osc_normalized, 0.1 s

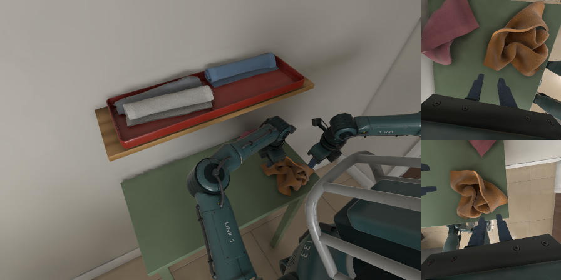R 362 -245 119, 12 0 -99, 10 -99 1, 24. L 466 -116 91, 14 -10 -99, -99 8 -14, 32. Base. Camera 53 316 836, 60 -29 -75, -44 -90 -1

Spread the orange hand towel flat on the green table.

[-0.003, 0.006, -0.053, 0.003, 0.019, -0.048, 0.56, 0.041, -0.035, -0.060, 0.001, 0.050, -0.011, 0.43, 0.000, 0.000, 0.000]
